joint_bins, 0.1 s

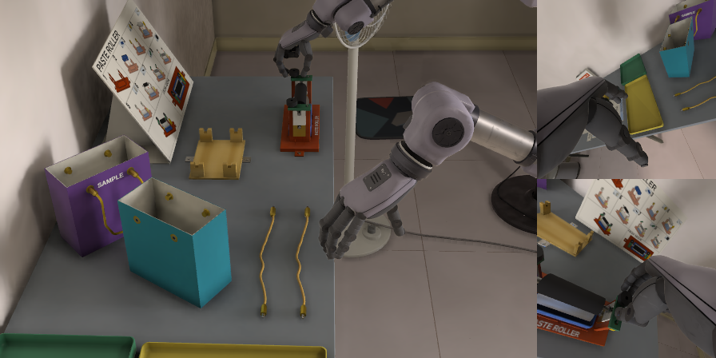R joints -32 45 95 11 -31 49, 315 -552 128, -1 -1 -100, 92 -39 0, 31, tips 15 24 124, 23 70 125, 5 69 125, -11 40 66, -27 38 59. L joints -12 18 131 12 -81 12, 400 320 287, 0 0 -100, -100 0 0, 96, tips 15 12 123, 26 -105 124, 5 -106 125, -16 -106 122, -40 -102 103. Torso joints 663. Base. Camera 697 1204 1041, -14 -81 -57, -98 19 -3

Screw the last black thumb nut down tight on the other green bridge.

127 137 128 171 135 77 83 128 128 128 128 128 128 128 128 128 128 128 128 128 128 128 128 128 128 128 128 128 255 128 128 128 128 128 128 128 128 128 128 128 128 128 128 128 128 128 128 128
